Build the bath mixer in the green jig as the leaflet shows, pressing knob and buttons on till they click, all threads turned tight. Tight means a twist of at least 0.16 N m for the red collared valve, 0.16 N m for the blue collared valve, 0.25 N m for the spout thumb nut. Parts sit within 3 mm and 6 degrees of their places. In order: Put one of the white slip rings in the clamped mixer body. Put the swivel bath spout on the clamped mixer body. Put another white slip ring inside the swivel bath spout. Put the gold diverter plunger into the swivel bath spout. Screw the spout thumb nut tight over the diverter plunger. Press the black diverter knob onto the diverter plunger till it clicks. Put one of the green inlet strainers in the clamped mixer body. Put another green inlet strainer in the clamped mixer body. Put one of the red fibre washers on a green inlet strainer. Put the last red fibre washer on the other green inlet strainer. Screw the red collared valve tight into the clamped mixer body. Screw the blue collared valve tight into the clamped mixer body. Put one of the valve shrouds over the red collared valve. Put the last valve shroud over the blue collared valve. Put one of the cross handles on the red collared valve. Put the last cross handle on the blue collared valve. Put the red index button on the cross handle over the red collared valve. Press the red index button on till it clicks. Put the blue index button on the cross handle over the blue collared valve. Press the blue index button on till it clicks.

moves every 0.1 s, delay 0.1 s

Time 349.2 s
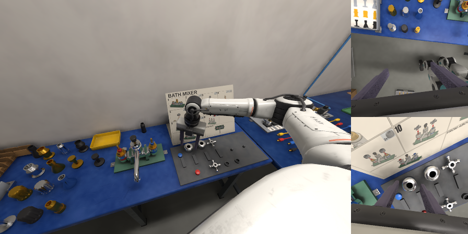C540 R515633342500600500594500466064e585554318 L387566234500600500587500550128e373529167 E470540

R500513500
R500509500
hold
R500501500
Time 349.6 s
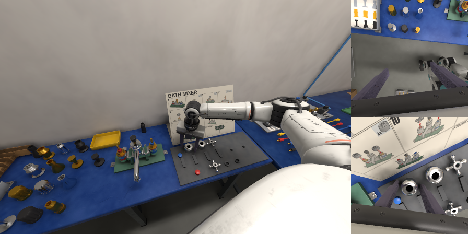C540 R515638342500600500594500466064e584555318 L387566234500600500587500550128e373529167 E470540

hold
hold
R500500500500500500481
hold
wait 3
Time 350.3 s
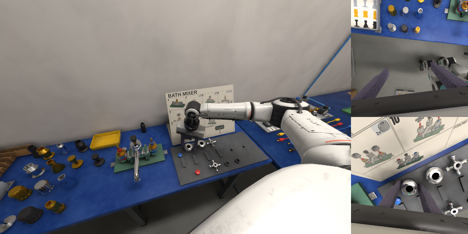C540 R515638342500600500594500466048e585555318 L387566234500600500587500550128e373529167 E470540

hold
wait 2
R500491500
R499480500
R497469500
